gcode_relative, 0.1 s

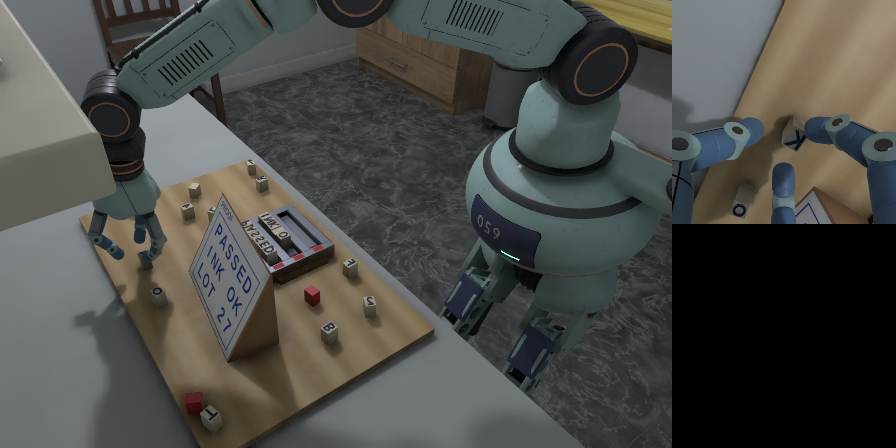R 611 -287 861, 9 -9 -99, -99 5 -9, 35, tips 0 -26 146, 22 13 147, -23 13 146. Base. Camera 723 435 1429, -45 -64 -62, -82 58 0

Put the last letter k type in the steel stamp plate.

G91 G1 X0.2 Y-0.7 Z-5.0 A-0.1 B-0.2 C-0.3 S35.7
